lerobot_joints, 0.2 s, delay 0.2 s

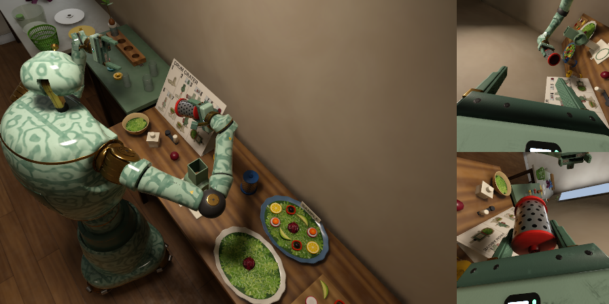R joints 54 73 -42 113 -61 62 17, 451 -207 345, 21 91 -35, 9 34 94, 68. L joints 36 22 13 118 145 -102 -77, 413 176 441, 9 -99 7, -19 -9 -98, 100. Torso joints 344. Base. Camera -212 -823 1275, 50 33 -80, 60 -80 5
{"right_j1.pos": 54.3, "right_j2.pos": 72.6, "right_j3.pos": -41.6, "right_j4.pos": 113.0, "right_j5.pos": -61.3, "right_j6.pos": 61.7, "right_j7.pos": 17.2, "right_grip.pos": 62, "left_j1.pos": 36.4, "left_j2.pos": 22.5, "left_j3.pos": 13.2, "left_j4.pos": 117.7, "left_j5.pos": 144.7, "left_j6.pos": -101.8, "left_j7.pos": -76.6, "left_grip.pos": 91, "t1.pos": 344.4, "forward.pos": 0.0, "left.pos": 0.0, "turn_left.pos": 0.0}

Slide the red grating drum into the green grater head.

{"right_j1.pos": 62.7, "right_j2.pos": 60.8, "right_j3.pos": -48.9, "right_j4.pos": 120.6, "right_j5.pos": -63.2, "right_j6.pos": 42.8, "right_j7.pos": 49.6, "right_grip.pos": 50, "left_j1.pos": 38.2, "left_j2.pos": 18.6, "left_j3.pos": 13.1, "left_j4.pos": 116.0, "left_j5.pos": 143.3, "left_j6.pos": -104.9, "left_j7.pos": -85.5, "left_grip.pos": 91, "t1.pos": 344.3, "forward.pos": 0.1, "left.pos": 0.2, "turn_left.pos": 0.0}
